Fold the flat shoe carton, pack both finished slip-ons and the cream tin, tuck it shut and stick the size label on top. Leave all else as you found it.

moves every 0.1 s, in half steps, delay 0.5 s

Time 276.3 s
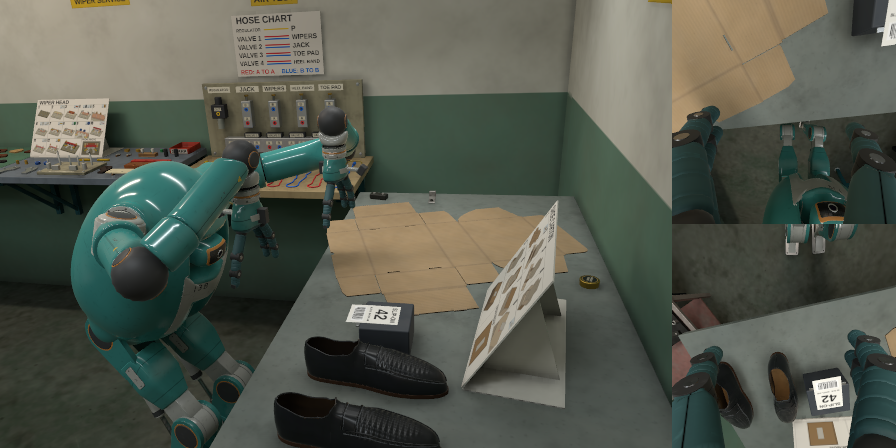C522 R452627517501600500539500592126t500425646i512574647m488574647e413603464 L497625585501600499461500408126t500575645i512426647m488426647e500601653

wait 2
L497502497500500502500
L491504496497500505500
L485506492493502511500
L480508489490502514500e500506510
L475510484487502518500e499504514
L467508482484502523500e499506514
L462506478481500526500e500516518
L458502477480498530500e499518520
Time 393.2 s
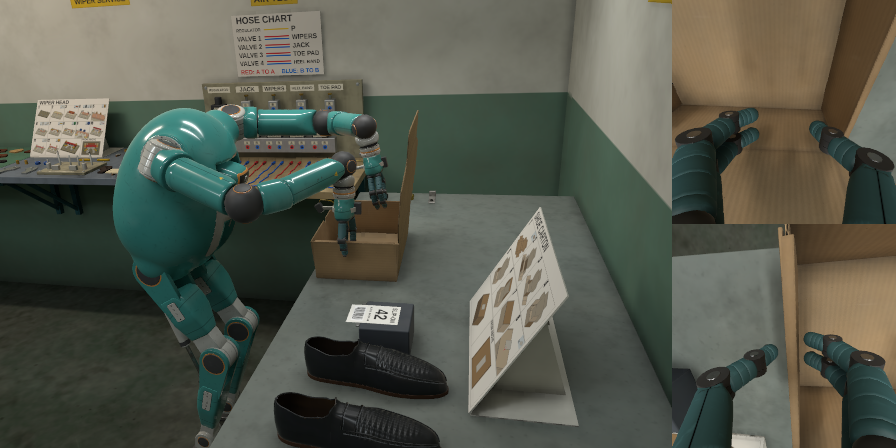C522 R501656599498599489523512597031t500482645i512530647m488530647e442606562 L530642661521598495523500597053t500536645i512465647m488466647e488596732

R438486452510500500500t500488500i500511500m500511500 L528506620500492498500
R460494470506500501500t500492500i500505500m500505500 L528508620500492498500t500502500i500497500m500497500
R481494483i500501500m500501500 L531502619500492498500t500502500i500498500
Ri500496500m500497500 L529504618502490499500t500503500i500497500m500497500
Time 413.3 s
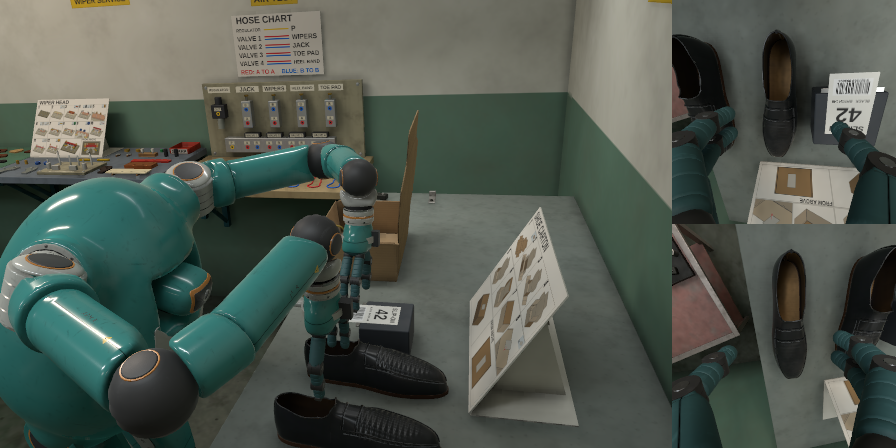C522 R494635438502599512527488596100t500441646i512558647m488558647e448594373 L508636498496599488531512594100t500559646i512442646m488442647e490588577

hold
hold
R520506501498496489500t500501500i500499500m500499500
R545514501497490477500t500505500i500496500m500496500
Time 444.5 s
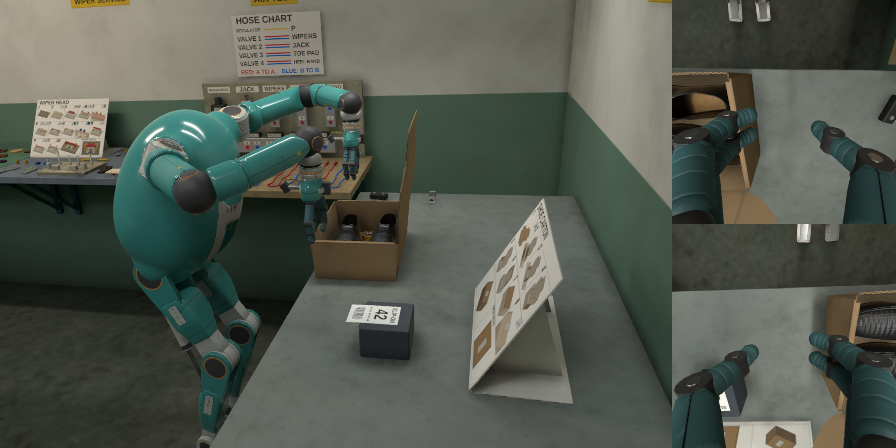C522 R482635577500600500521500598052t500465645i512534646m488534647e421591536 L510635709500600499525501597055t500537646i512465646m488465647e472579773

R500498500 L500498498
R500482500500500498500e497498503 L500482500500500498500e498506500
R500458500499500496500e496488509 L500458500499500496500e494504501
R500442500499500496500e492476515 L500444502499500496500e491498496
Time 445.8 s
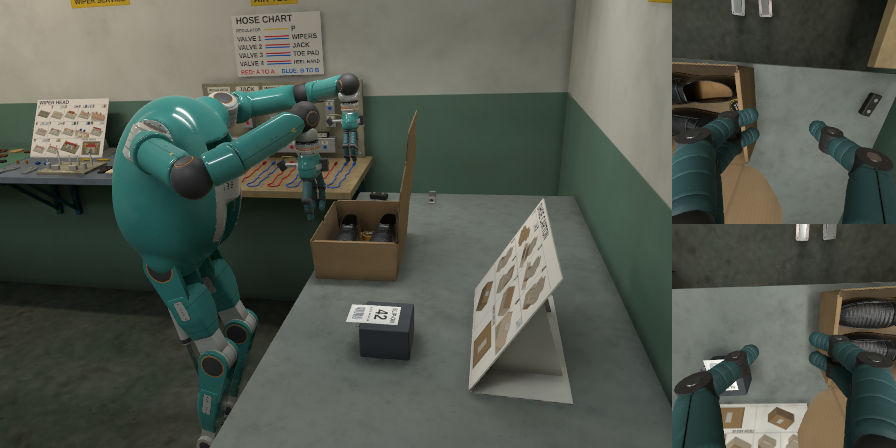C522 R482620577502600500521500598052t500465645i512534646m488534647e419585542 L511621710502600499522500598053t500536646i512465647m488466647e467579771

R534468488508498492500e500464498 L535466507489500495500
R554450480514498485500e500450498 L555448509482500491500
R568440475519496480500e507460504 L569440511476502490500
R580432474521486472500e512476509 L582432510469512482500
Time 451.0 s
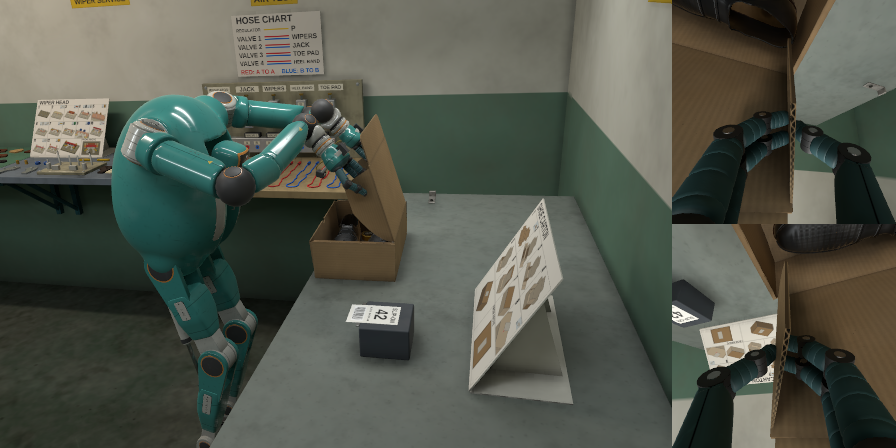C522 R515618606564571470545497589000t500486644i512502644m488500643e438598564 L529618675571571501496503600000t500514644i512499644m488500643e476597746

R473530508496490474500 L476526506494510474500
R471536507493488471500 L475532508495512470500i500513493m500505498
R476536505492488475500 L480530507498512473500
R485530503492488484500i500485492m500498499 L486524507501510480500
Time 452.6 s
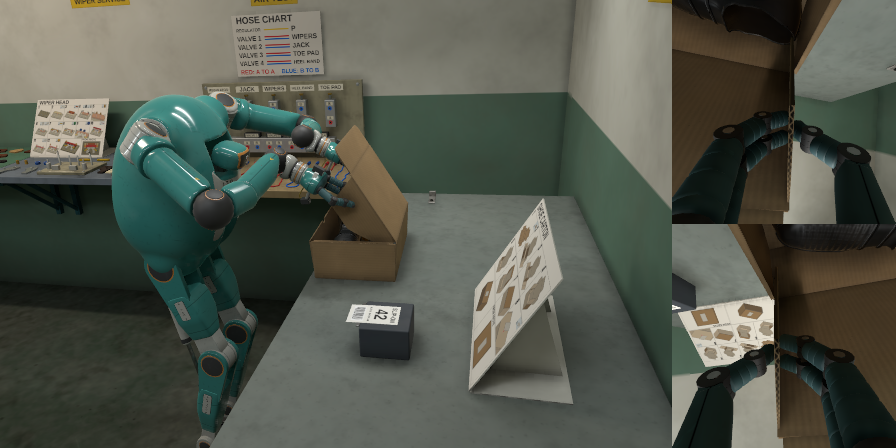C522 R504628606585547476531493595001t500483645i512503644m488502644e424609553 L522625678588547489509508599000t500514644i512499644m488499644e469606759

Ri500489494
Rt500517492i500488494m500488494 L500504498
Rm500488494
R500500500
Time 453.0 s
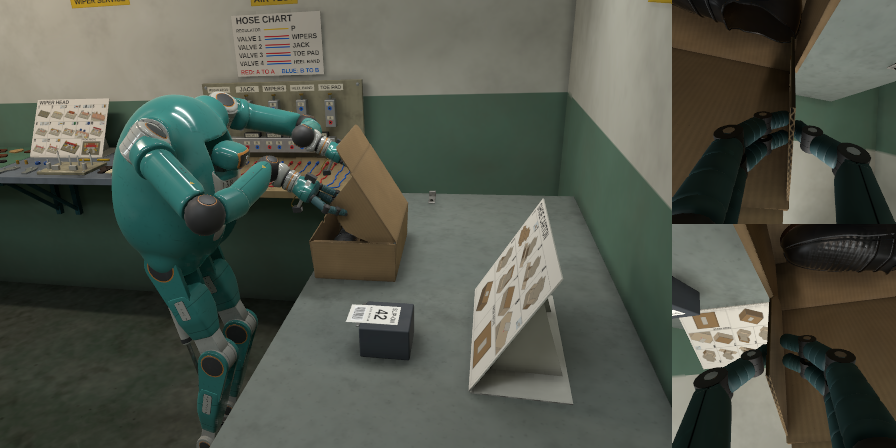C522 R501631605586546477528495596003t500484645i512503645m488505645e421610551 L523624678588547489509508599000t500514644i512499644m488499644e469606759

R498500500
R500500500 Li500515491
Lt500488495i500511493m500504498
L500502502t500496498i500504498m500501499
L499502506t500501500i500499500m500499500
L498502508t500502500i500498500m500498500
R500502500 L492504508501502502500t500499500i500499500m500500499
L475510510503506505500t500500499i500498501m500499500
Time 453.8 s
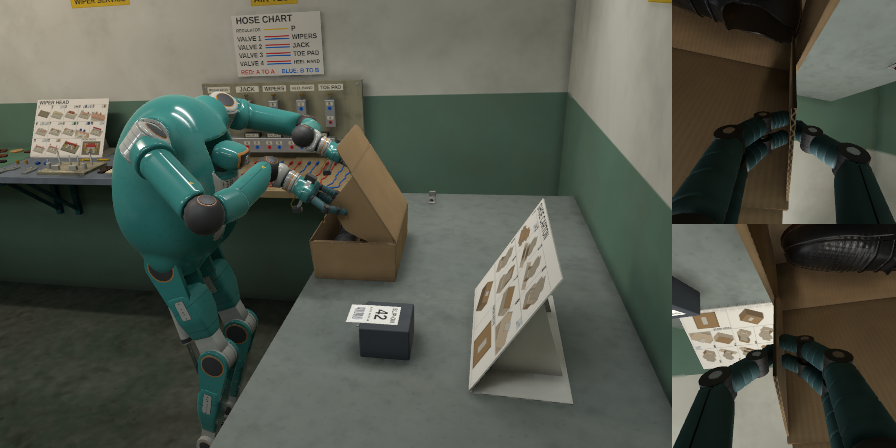C522 R501631605586546477528495596000t500487644i512502645m488503644e420610550 L523624678588547489509508599000t500514644i512499643m488499644e468606759

R500502500 L456516512506508508500t500505500i500490502m500490501
L437522513509510513500t500516500i500480502m500480502
L424526515510514517500t500518500i500479502m500479502
L421520522513512524500t500512500e490482524
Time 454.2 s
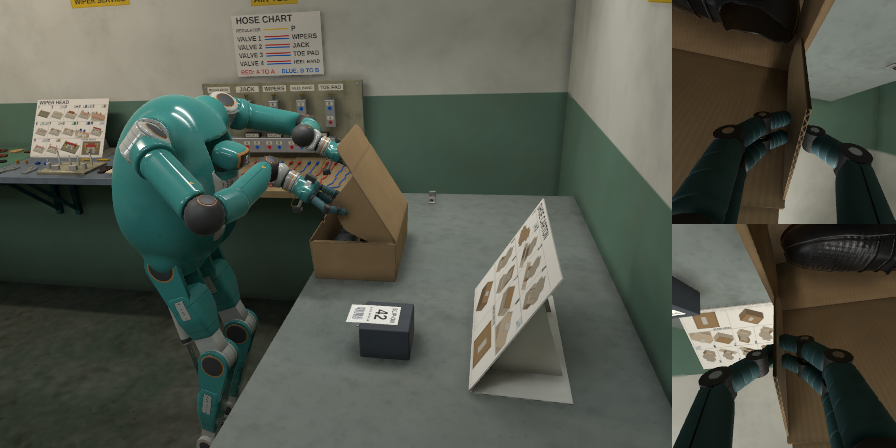C522 R501631605586546477528495596000t500487644i512502645m488503645e420610550 L522624679588547489509508599002t500517645i512498643m488497644e468606761

L428510532511508531500t500502500i500491501m500492501e493468527
L463492559508504533500t500495501m500496501
L500478584509500531500t500500501m500498500
L522466596508500527500t500497499i500502499m500502499
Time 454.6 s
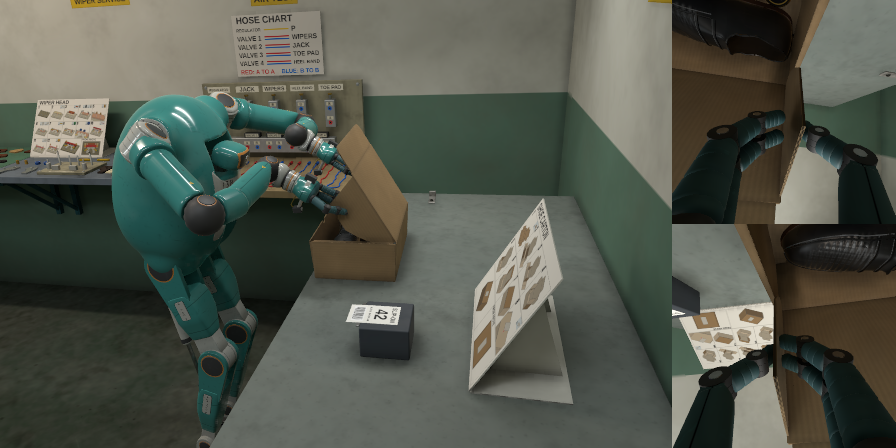C522 R501631605586546477528495596000t500487644i512502645m488503644e420610551 L513628682584553485515504599016t500523645i512490645m488489645e466606765

L531460594508502525500t500501500i500495500m500495500
L545438562515516522500
L560414523522534520500t500503501i500493501m500493501
L567404502526542519500t500504500i500494500m500494500
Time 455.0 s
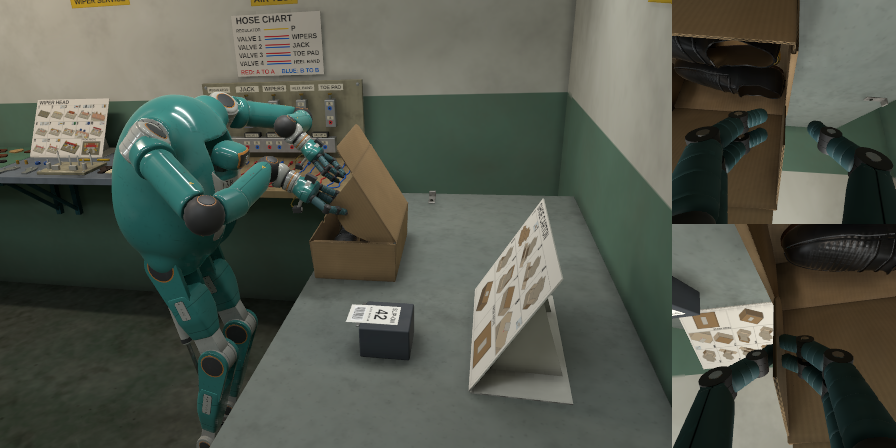C522 R501631605586546477528495596000t500487644i512502645m488503645e420610550 L499630690570570485521500598041t500532645i512474646m488474647e462599773

L567410494529546517500
L571416478530550513500t500505500i500495500m500495500
L571422464529554509500
L570430451527558507500t500506500i500494500m500494500
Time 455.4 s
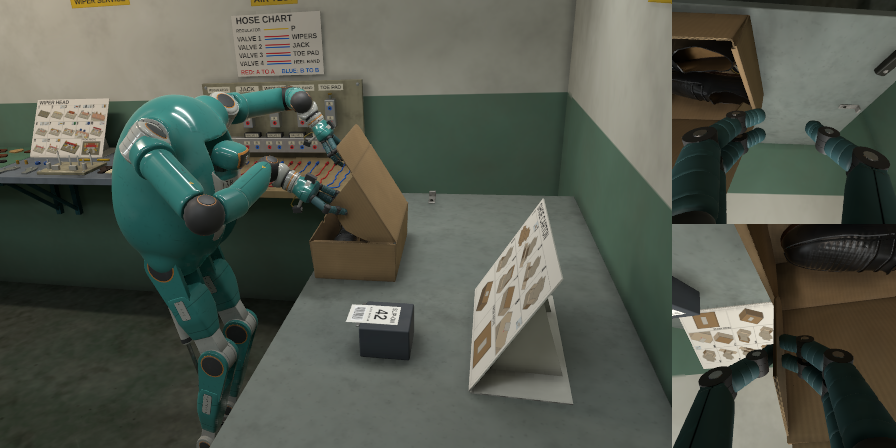C522 R501631605586546477528495596000t500487644i512502645m488503645e420610550 L505621709555583488526496597043t500532645i512472646m488471646e452582787

L566438440526558504500t500503500i500496500m500496500
L554448423522558501500t500506500i500494500m500494500
L534462410520556501500t500503500i500496500m500496500
L511478398518550500500t500505500i500495500m500495500
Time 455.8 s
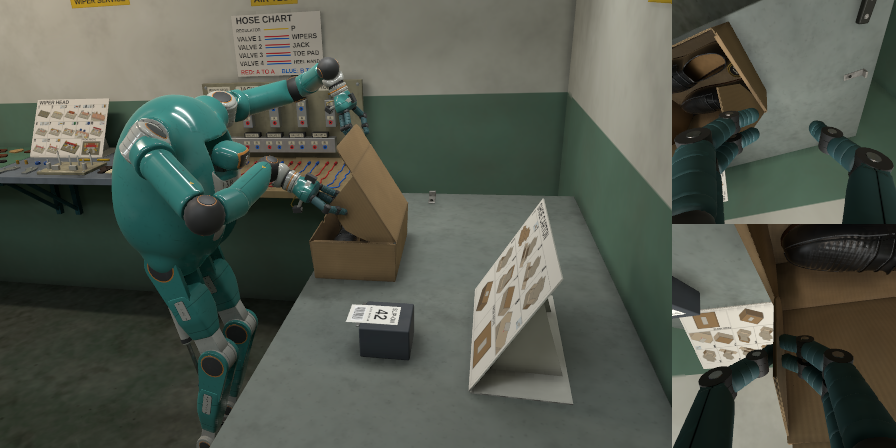C522 R501631605586546477528495596000t500487644i512502645m488503645e420610551 L521598706538592490563482576055t500537646i512465646m488465647e467572770

L492492391514542501500i500496500m500496500
L483500391512538501500t500504500i500496500m500496500
L481500392510538500500t500504500i500496500m500496500
L480500398510536500500
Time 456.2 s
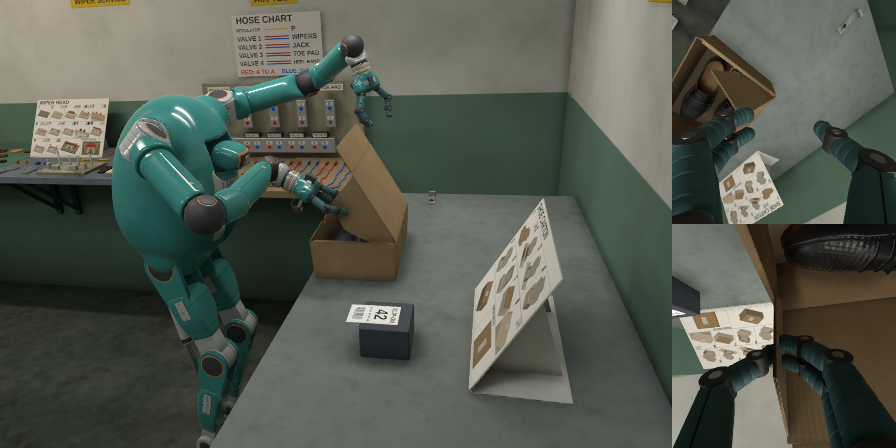C522 R501631605586546477528495596000t500487644i512502645m488503645e420610551 L533585691530595492589475537065t500542646i512459646m488459647e477563746

L481502409508530500500
L487502433506522501500
L492502457504514501500
L496500481
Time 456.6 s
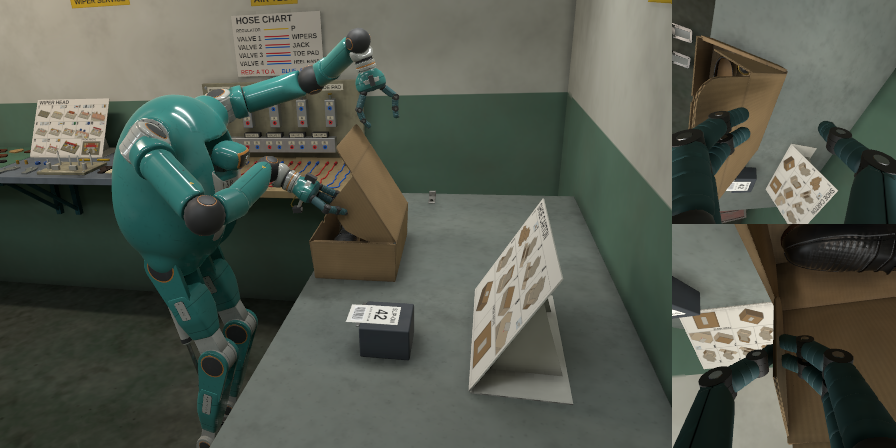C522 R501631605586546477528495596000t500487644i512502645m488503645e420610551 L531583667526596494597474504074t500546646i512455646m488455647e479560724

L499500494500502500500
hold
hold
hold
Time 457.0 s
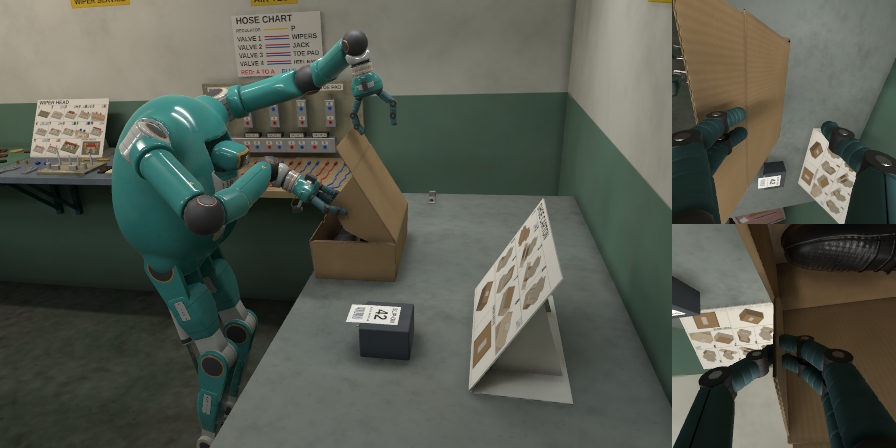C522 R501631605586546477528495596000t500487644i512502645m488503645e420610551 L527583649523597495595476482079t500548646i512453646m488453647e477557709

hold
L502500500
hold
L502500500
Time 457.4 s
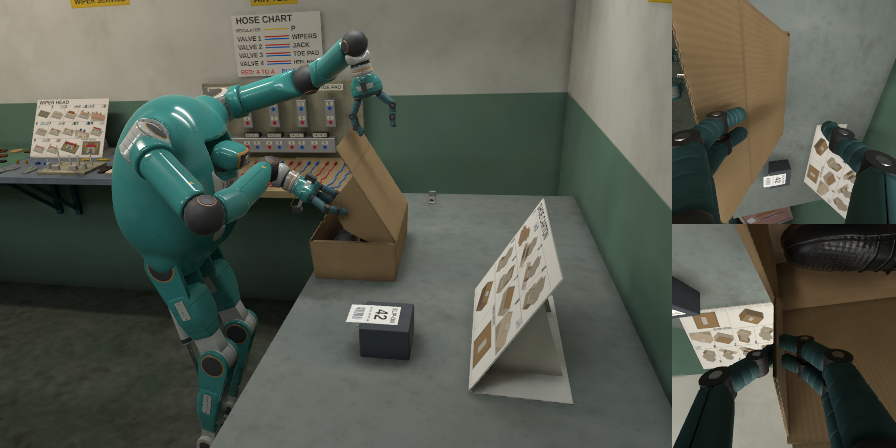C522 R501631605586546477528495596000t500487644i512502645m488503645e420610551 L527583648523597495595476480079t500548646i512453646m488453647e476557708

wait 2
L485510503
L469520507500502500500
L467526510501502504500e508514535
L467528508502500509500e504504526
L468534507503500513500e502504517
L472538506503500515500e502510509
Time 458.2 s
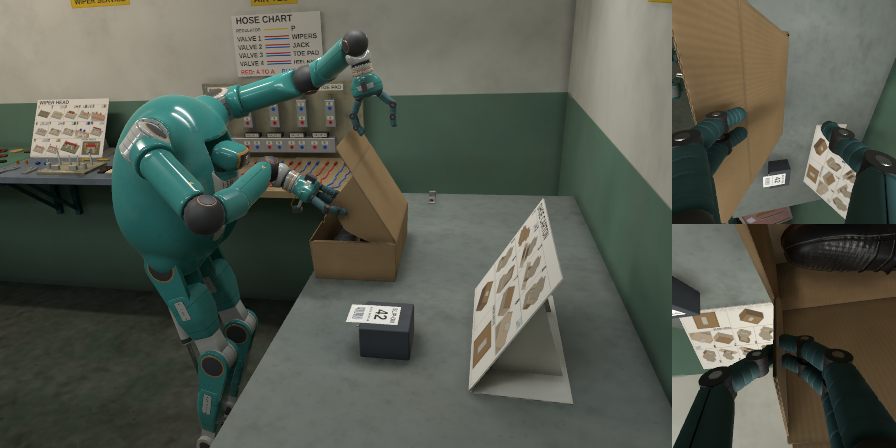C522 R501631605586546477528495596000t500487644i512502645m488503645e420610551 L527583648523597495595476480079t500548646i512453646m488453647e476557708

L477542503504500517500e501510502
L481550502504500519500t500502500i500494500m500494500e502510499
L490554500504500517500i500492500m500492500e503518495
L498554500503500515500
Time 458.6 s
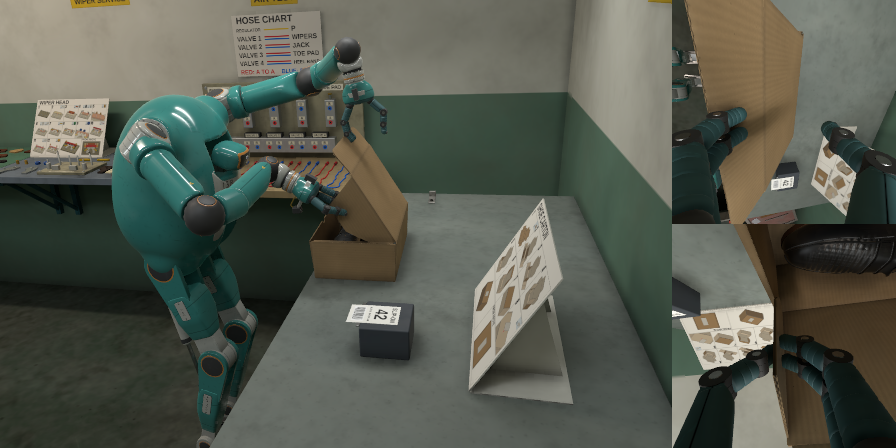C522 R500632605585547477528495596000t500487644i512502645m488503644e420611550 L520589650520598496596480479078t500549646i512454647m488453647e478560715

L500552498503500515500t500503500i500490500m500490500
L502544499503500511500i500491500m500490500
L502528499i500492500m500491500
Li500501500m500494500
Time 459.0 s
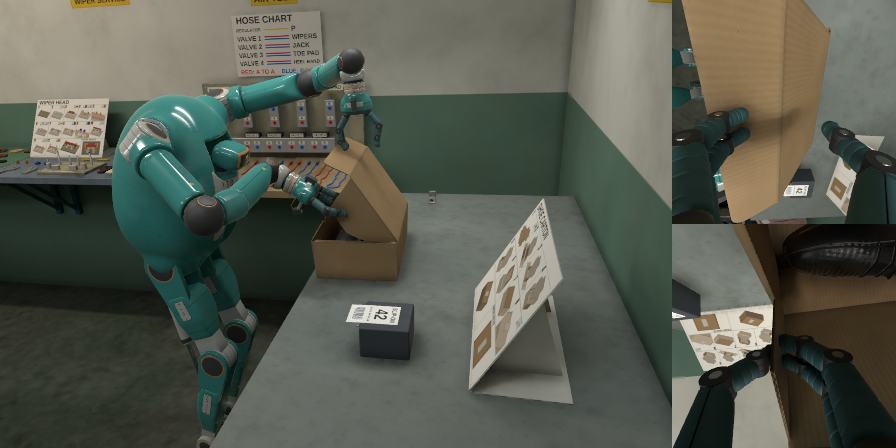C522 R501632605585547477528495596000t500487644i512501645m488503645e420611551 L515598651505600499598495479079t500550646i512454646m488454646e478562715

Li500504501m500498500
Li500505501m500500501
Li500506501m500503501
L502506500i500506501m500505500
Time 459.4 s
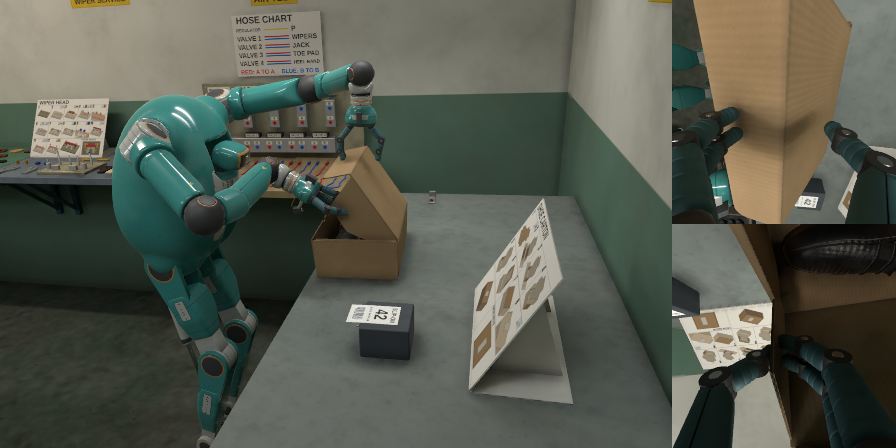C522 R501632605586546477528495596000t500487644i512501645m488503645e420611551 L515606651496600501598504479091t500552646i512444646m488444646e479566712

L502506500i500506501m500505500
Li500506501m500504500
hold
hold
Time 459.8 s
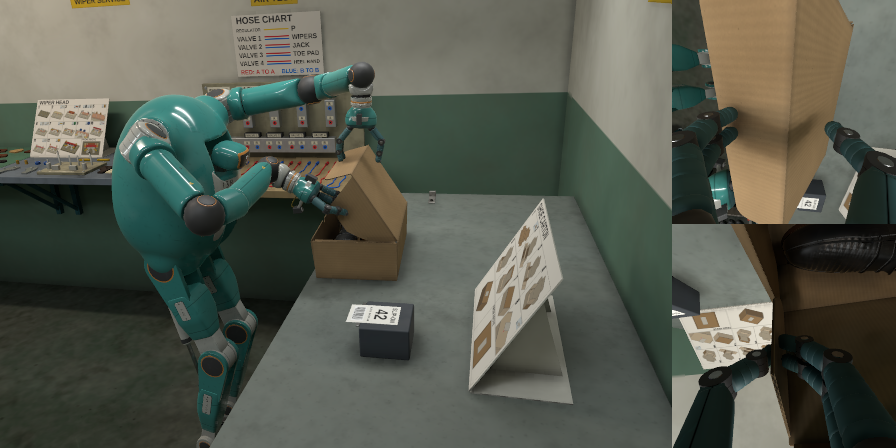C522 R501631605586546477528495596000t500487644i512501645m488503645e420610551 L515606651496600501598504480092t500552646i512445646m488443647e479566712

L508512500500500500500t500501500i500504501m500501500
L513518497500498502500i500503501m500499500
L514520495t500501500
Rt500513494i500492496m500490495 L512520495499498498500m500501500
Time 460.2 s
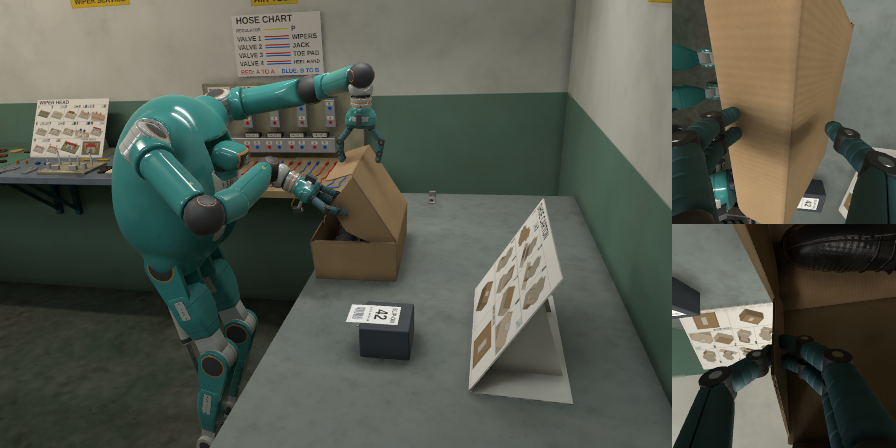C522 R501632605586546477528495596000t500487644i512501645m488503645e420610551 L515606650496600501598504480088t500553646i512447646m488447647e479566712

R498500500t500504499i500497499m500497499 L507520498499498498500i500505500
R494500499500498500500t500499500i500501500m500501500 L502520499t500499500i500502500m500502500
R492500500500496500500t500498500i500502500m500502500 L500520498t500500499i500502500
R487498501499496504500t500501499i500500499m500500499 L499518498t500501500
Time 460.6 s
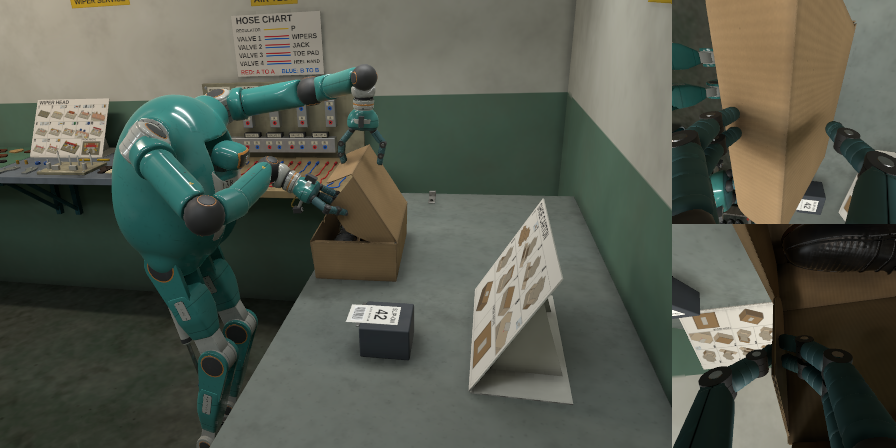C522 R501631605586546477528495596000t500487644i512501645m488503645e420610551 L516608650494600501598506480090t500553646i512446647m488446646e479567710

R470502503499494512500t500501499i500501500m500501500 L498518500t500497500i500505501m500505501
R449504506499490520500t500495500i500508501m500508501 L498518500499498496500t500495501i500507501m500507501
R431502506501490531500t500483500i500519501m500520501e490470481 L498518500
R423498496501492537500t500491500i500511501m500510501e489458477 L496518499499500496500
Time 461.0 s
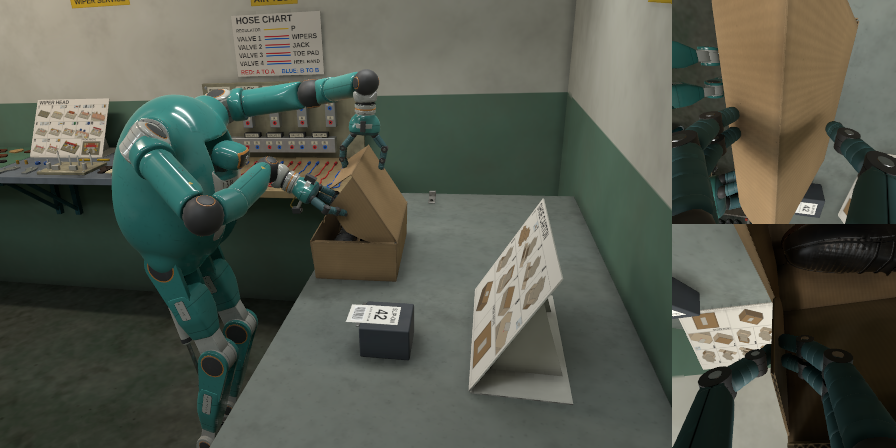C522 R500632605586546478527495596001t500485645i512502645m488504645e420610550 L517611650494600501598506481090t500553646i512446646m488446646e479569710

R442486459503496538500t500489500i500515501m500513501e467444459 L492522500499500494500
R466474422504500534500t500496501i500510501m500508501 L487530501498500491500t500499500
R480466403506500528500i500511501m500510501 L483534502497498487500
R490466397501498523500t500501500i500506500m500506500 L479542503496498483500
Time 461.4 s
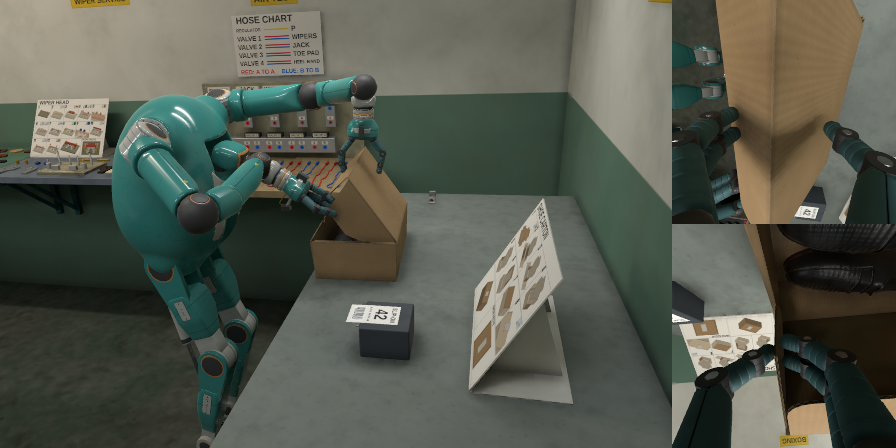C522 R492632606581556483522498598008t500482645i512506645m488508645e418608548 L516615650495600501598505481086t500550646i512447646m488447646e479571712

R500484405481484512500t500503500 L477554503495498478500
R510504418459468500500t500501500m500501500 L477562503494500474500e502524544
R515518421448460494500t500503500i500497500m500497500 L476564505493500468500
R515518421447458491500t500501500i500501500m500501500 L476560506493498463500
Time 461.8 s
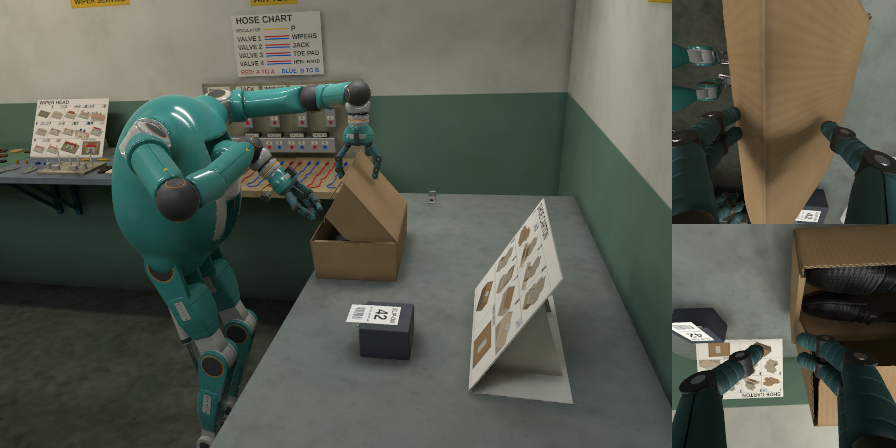C522 R479627593563577488519500598038t500469646i512524646m488524646e405592536 L512620651501600500598499481083t500548646i512448647m488448646e480575718

R515522421446458493500t500504499i500498499m500498499 L476556506493498469500
R517528422446458493500t500501500i500500501m500499500 L479548503496500483500i500503500
R521536421447458491500i500499500m500499500 L485538503501500504500t500496500i500505500m500505500
R523542421449460492500i500501501m500501501 L489530502506500526500i500504500
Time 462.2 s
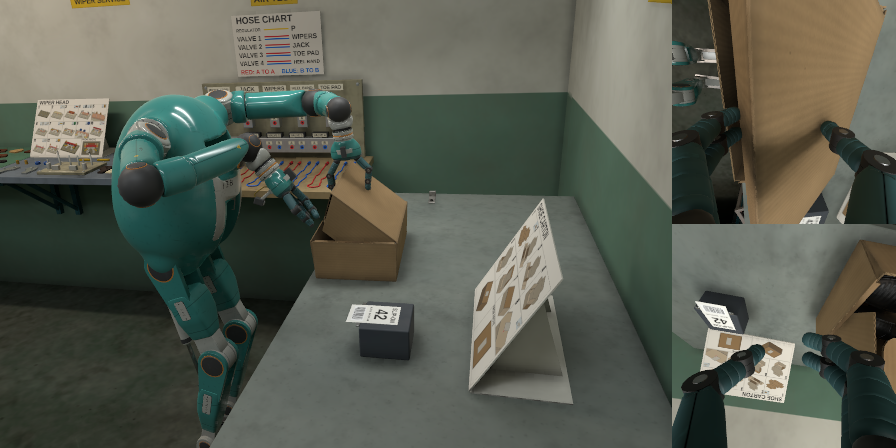C522 R480626575562576482503521598039t500471645i512527646m488527646e395584531 L508631651516599497597484481083t500548646i512448647m488448647e481579725

R528550418449460492500i500499500m500500501 L483516504507500537500
R531556417449460492500 L474506506507500541500t500496500i500503500m500503500
R529560423450460492500t500504499i500497499m500497499 L472510504507502532500t500499500i500500501m500500501
R527558432456464493500t500501500i500499500m500499500 L476520505505502522500t500501500i500498500m500497500
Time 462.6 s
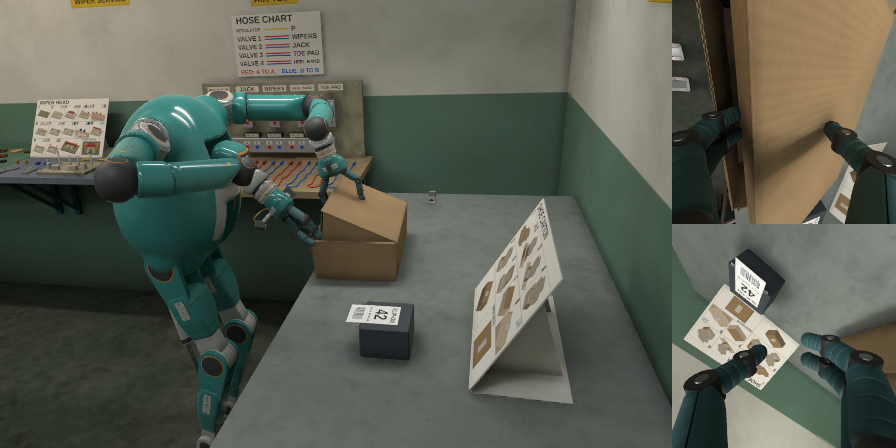C522 R484631557573564474476559577035t500474645i512526646m488525646e384580529 L502642652533594494593467482086t500551646i512448647m488448647e480584731

R521544447466474494500 L485524503503500513500t500502500i500496500m500496500
R515530465478482497500 L493524502t500502500i500496499m500495499
R508514485490492498500 L498516501t500502501i500495500m500495500
Lt500504500i500495500m500495500
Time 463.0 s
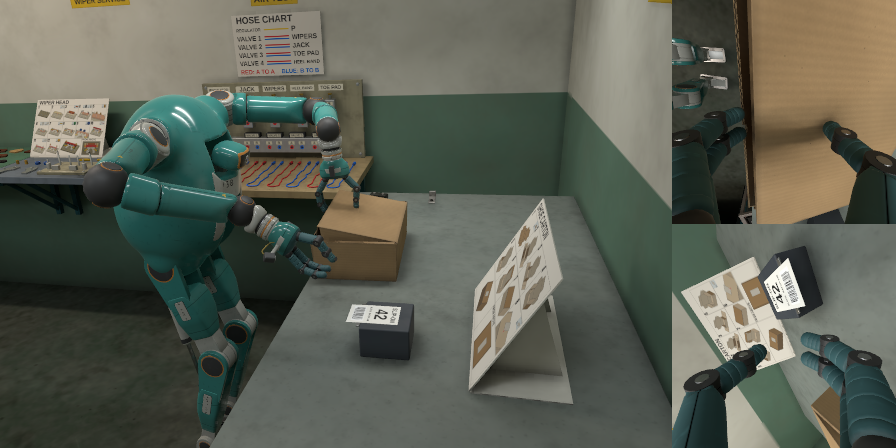C522 R491644537585548476460586532034t500474645i512525647m488525647e377584528 L497645653506600499598494481083t500551646i512451647m488451647e480587728

R500500500 L500502500t500504500
R500500500500500500500
R500504498 L502498499t500503500
R502518490 L502480499
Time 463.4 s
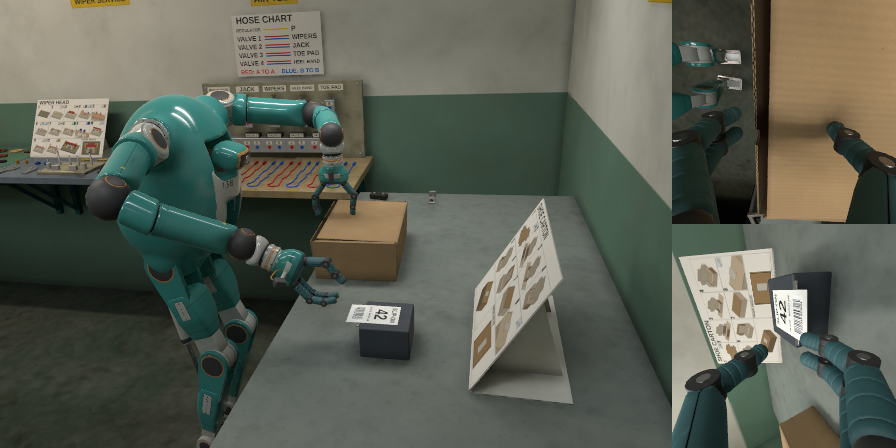C522 R494651529588543481459591510033t500474645i512525647m488525647e378590529 L495649654500600500598500481090t500555645i512447647m488447647e480589728

R504534483 L504458501500498502500t500496500i500504500m500504500
R508544475 L516444504497482505500t500494500m500505500
R512548474i500499500m500499500 L529442507494464509500t500490500i500508500m500508500
R519534480t500504499i500497499m500496499 L541460510493452513500t500499500i500501500m500501500
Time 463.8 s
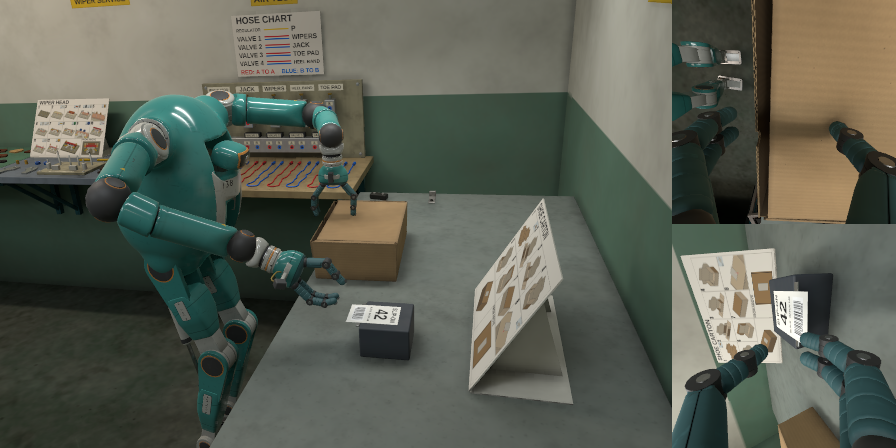C522 R494651529589542481459591509033t500474645i512525647m488525647e377591529 L494649654500600500598500481098t500558646i512444647m488443647e480590728

R526518488t500502500i500498500m500498500 L547480511490444514500t500498500i500503500m500502500
R529506491t500503499i500497499m500497499 L547492511490440516500t500498500i500506500m500507500
R526502494t500502500i500498500m500497500 L549492512490440516500t500491500i500511500m500512500
R515502497t500504500i500496500m500495500 L547494511492440517500t500490500i500512500m500512500e499498512
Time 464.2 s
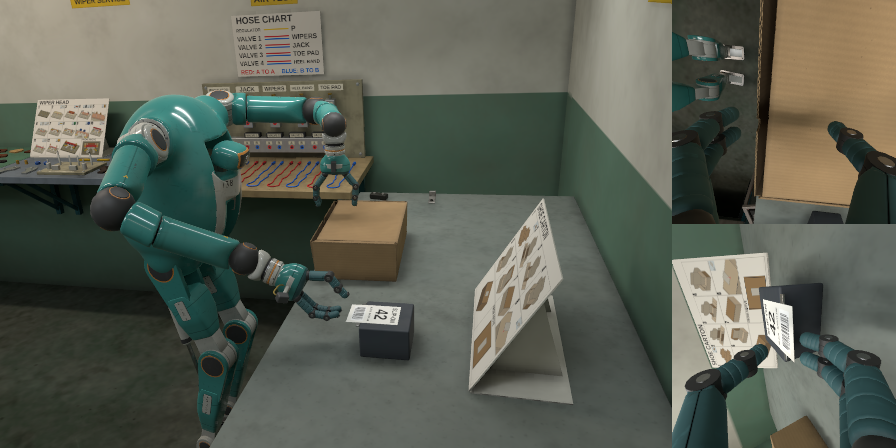C522 R495659525589542481459591509033t500474645i512524647m488525647e378596530 L496640654498600498600502491091t500555646i512447647m488447647e480586728

Rt500503501 L546494513492440515500t500491500i500512500m500512500e499498512
Rt500503500i500496500m500495500 L549492512490440514500t500494500i500512500m500512500e497502514
R498498500t500504500i500496500m500495500 L547492511490440514500t500495500i500512500m500512500
Rt500504500i500496500m500495500 L547494511490440514500t500490500i500512500m500512500
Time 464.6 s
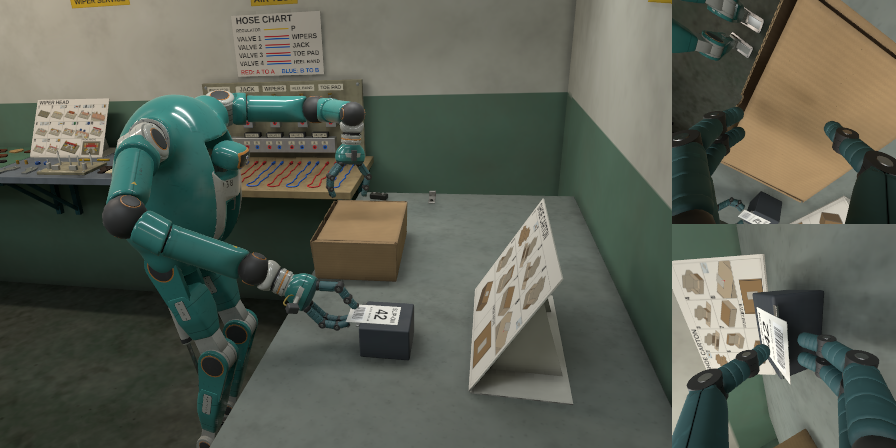C522 R501662522589542481459591509027t500477645i512522646m488521646e384602531 L508635657489598486591516538078t500549646i512454647m488455647e480586731

R500502500t500504500i500496500m500495500 L544496513490442516500t500495500i500506500m500505500
Rt500504500i500496500m500495500 L538496511490448514500t500495500i500506500m500505500
Rt500504500i500496500m500495500 L533494510493456511500t500494500i500506500m500505500
Rt500504500i500496500m500495500 L523496506496470507500m500505500
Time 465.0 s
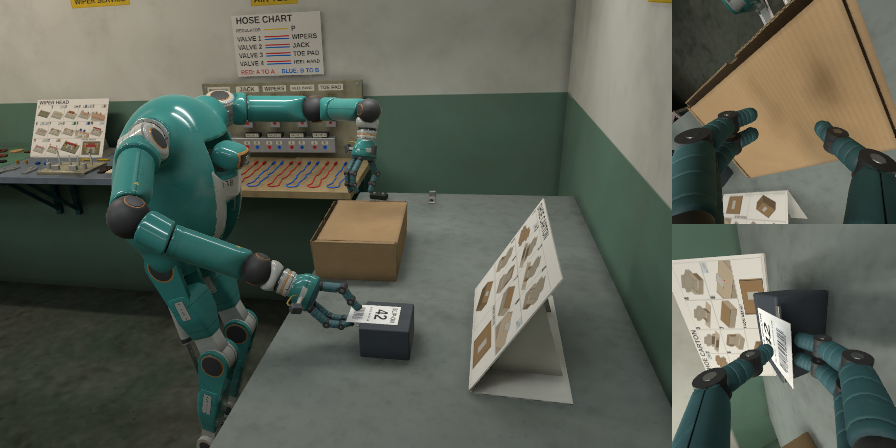C522 R502662522589542481459591509018t500481645i512517646m488516647e384602532 L518633659487596473563529573055t500540646i512468647m488469647e480586734

Rt500504500i500496500m500495500 L514498503497482503500t500494500i500506500m500505500
R500500498t500504500i500496500m500495500 Lt500494500i500506500m500505500
Rt500504500i500496500 L502500500500498500500t500494500i500506500m500505500
Rt500499500i500496500 Lt500494500i500506500m500505500
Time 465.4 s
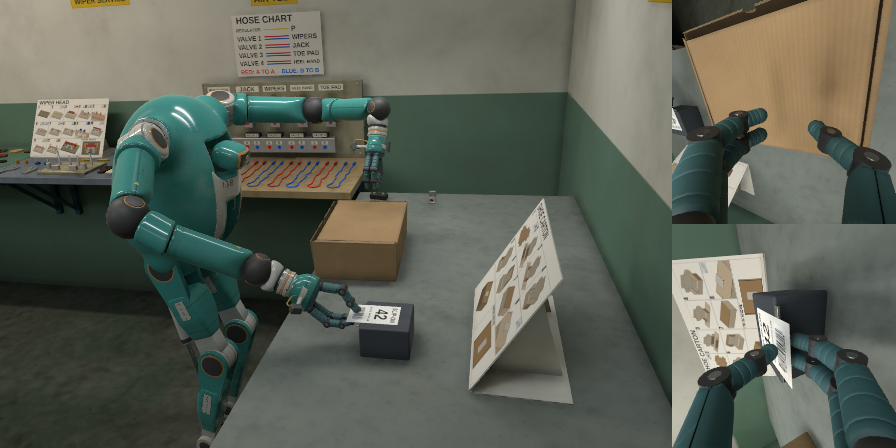C522 R502663522589542481459591509008t500486645i512513646m488510647e384602532 L527631661490592462526539588039t500533646i512477647m488476647e480587736

Ri500496500 Lt500494500i500506500m500505500
Rt500504498i500499499m500496498 Lt500494500i500506500m500505500
Rt500509497i500497498m500494497 Lt500494500i500506500m500506500
Rt500512495i500495497m500492496 Lt500494500i500506500m500506500
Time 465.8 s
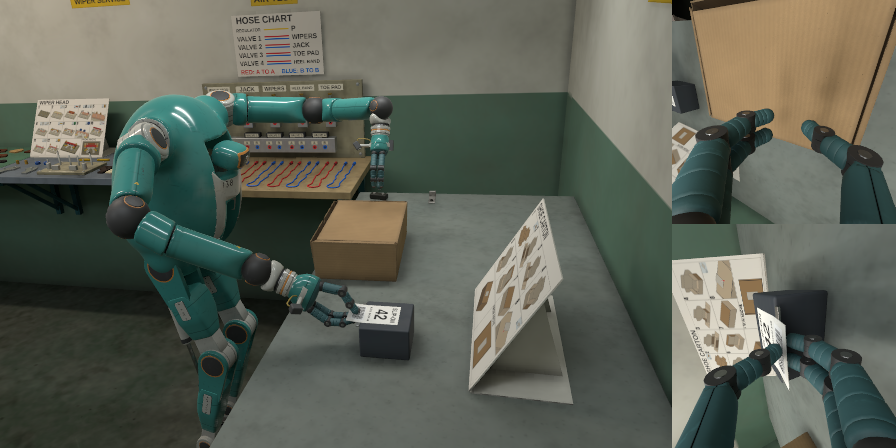C522 R502662522589542481459591509000t500490645i512508646m488506647e384602532 L528631662492591460518541590025t500525646i512483647m488482647e479587737

Rm500491496 L499500498t500494500i500506500m500506500
Rm500490496 Lt500494500m500506500
Rt500509496 Lt500494500
Lt500494499
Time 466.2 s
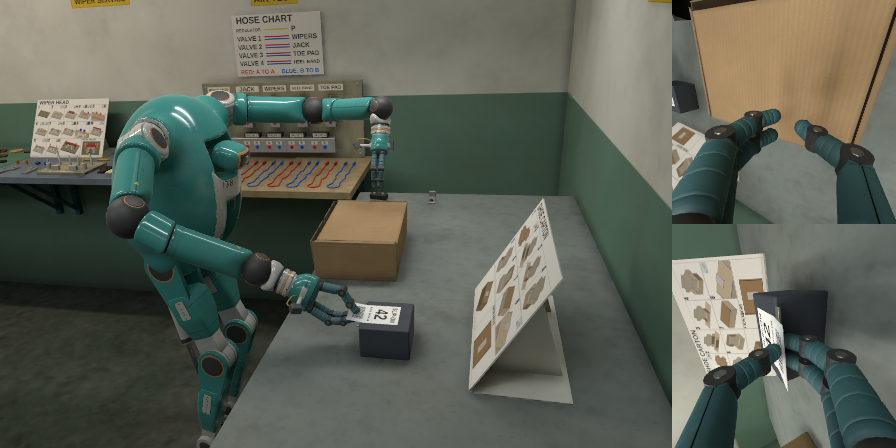C522 R502662521589542481459591509000t500490645i512505646m488505647e384602532 L529631662492591460518540590014t500519646i512489647m488487647e479587736

Lt500498499i500501499
R498492501 Lt500496498i500503498m500504498
R495478503 Lt500493497i500506497m500507497
R493466502 Lt500490495i500508496m500508496
